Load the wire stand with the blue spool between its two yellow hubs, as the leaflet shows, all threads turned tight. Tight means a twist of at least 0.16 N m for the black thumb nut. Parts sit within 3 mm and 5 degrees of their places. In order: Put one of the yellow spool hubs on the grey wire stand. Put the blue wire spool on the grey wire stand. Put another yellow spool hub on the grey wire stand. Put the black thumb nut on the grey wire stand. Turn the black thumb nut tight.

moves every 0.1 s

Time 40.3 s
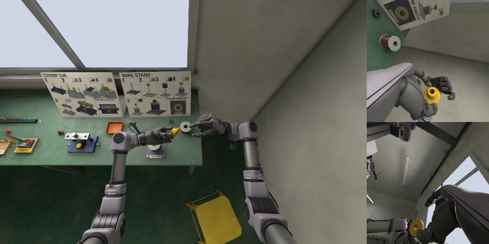C562 R513636318403516482480405522036t515511624i524582626m505544574r489540566l473538559e570643243 L495642317580446475443441443024t515481624i523427626m505455565r488458557l472461552e440648231 E500562

R490493503510494504500 L519485502495504488500
R494497501506497503500 L510492501497502494500
R497499501 Lt501496500i499505499m500500501r500500501l500500501
L500499500m500501502r500500502l500500502
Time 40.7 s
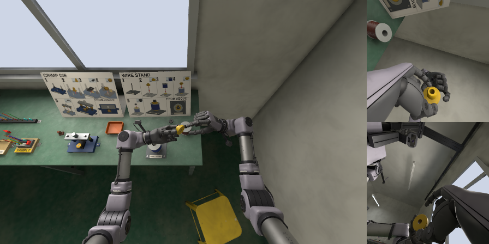C562 R511634318403514480483403514036t515511624i524582626m505544574r489540566l473538559e567641249 L499638318575439475436444447025t515481624i523427626m505455565r488458558l472461552e445648233 E500562

hold
Lm500500502r500501502
B500502500
B502508500
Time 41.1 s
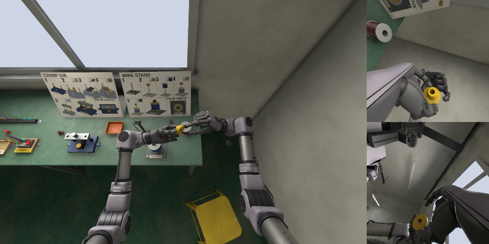C562 R511634318403514480482403515036t515511624i524582626m505544574r489540566l473538559e567641249 L499638318575439475436444447025t515482625i523428625m505456568r488459560l472461554e445648233 E500562

B503516500
B505524499
B507532499
B508541499
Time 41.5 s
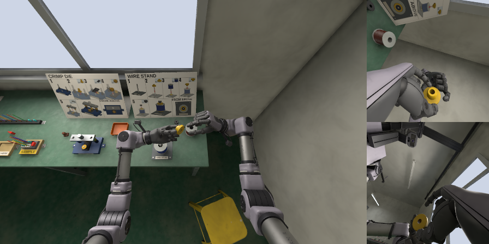C562 R511634318403515480482403515036t515511624i524582626m505544574r489540566l473538559e569641248 L499638318575439475436444447025t515482625i523428625m505456568r488459560l472461554e446648233 E500562

B509547499
B510552499
B512557499
R500500500 B513562499
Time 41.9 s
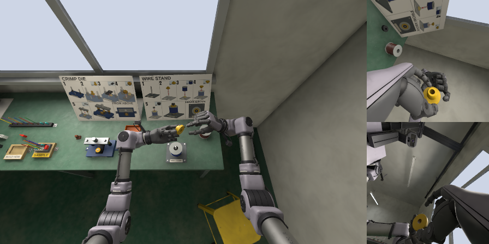C562 R511634318403515480482403515036t515511624i524582626m505544574r489540566l473538559e570641248 L499638318575439475436444447025t515482625i523428625m505456568r488459560l472461554e448648232 E500562

B513566499
B513568499
B514570498
B515569498
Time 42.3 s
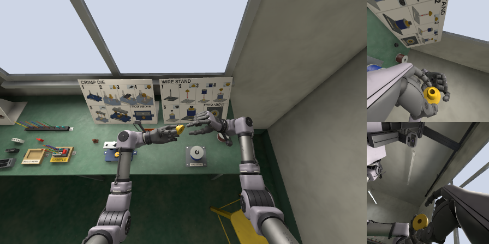C562 R511634318403514480483403515036t515511624i524582626m505544574r489540566l473538559e571641248 L499638318575439475437444447025t515482625i523428625m505456568r488459560l472461554e448648232 E500562

B514568499
B513567499
B513564499
B512560499
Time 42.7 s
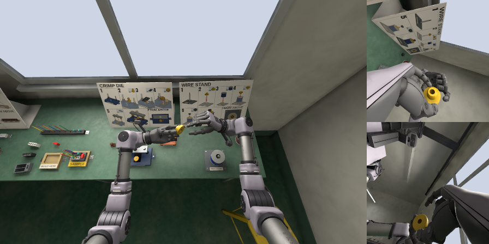C562 R511634318403514480482403515036t515511624i524582626m505544574r489540566l473538559e570641248 L499638318575439475437444447025t515482625i523428625m505456568r488459560l472461554e448648232 E500562

B512557499
B510550499
B509544499
B508537499
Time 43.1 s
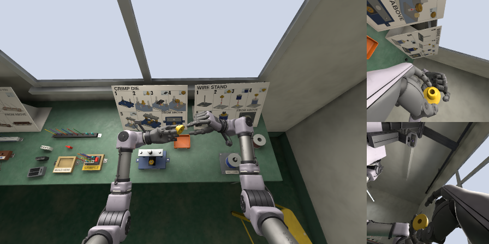C562 R511634318403514480483403515036t515511624i524582626m505544574r489540566l473538559e569641248 L499638318575439475437444447025t515482625i523428625m505456568r488459560l472461554e446648233 E500562

B506530499
L502500500500500499500 B504522499
B503514500
hold
